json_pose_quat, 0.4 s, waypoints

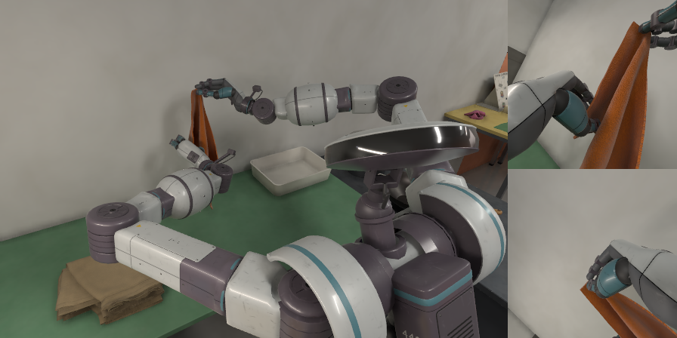R 926 40 562, 33 94 0, 91 -32 26, 0, tips 22 51 152, 30 70 154, 6 69 153. L 941 102 347, 93 -24 -26, -35 -75 -56, 33, tips 21 -33 153, 30 -86 154, 6 -85 154. Base. Camera -187 492 962, 72 -45 -53, -51 -86 3
{"right": {"position": [0.926, 0.040, 0.562], "rotation": [0.328, -0.518, -0.481, -0.627], "gripper": 0.000, "thumb": [0.022, 0.051, 0.152], "index": [0.030, 0.070, 0.154], "middle": [0.006, 0.069, 0.153]}, "left": {"position": [0.941, 0.102, 0.347], "rotation": [0.112, -0.720, 0.337, -0.597], "gripper": 0.033, "thumb": [0.021, -0.033, 0.153], "index": [0.030, -0.086, 0.154], "middle": [0.006, -0.085, 0.154]}, "base": [0.000, 0.000, 0.000]}

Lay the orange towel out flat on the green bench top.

{"right": {"thumb": [0.025, 0.078, 0.140], "index": [0.029, 0.050, 0.145], "middle": [0.006, 0.061, 0.149]}, "left": {"position": [0.941, 0.104, 0.325], "rotation": [0.112, -0.720, 0.337, -0.596], "gripper": 0.028, "thumb": [0.022, -0.039, 0.153], "index": [0.030, -0.083, 0.154], "middle": [0.006, -0.083, 0.154]}}
